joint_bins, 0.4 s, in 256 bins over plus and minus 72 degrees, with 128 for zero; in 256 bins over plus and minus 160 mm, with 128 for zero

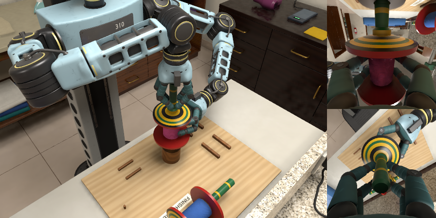R joints 106 18 -83 90 -74 101 -159, 436 -11 284, 0 1 -100, 60 80 1, 17, tips 18 -17 131, 19 16 131, -19 9 129, -19 -10 129. L joints 58 58 -87 111 1 33 -30, 419 8 171, 8 -100 0, 100 8 0, 47, tips 19 32 130, 19 -32 131, -19 -31 131, -19 32 131. Torso joints 688. Base. Camera 831 -404 769, -55 49 -68, 66 75 1

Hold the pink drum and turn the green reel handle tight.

132 132 124 135 132 125 197 4 128 131 128 128 125 128 128 126 127 128 130 127 128 128 128 128 128 128 128 73 128 128 128 128 128 128 128 128 128 128 128 128 128 128 128 128
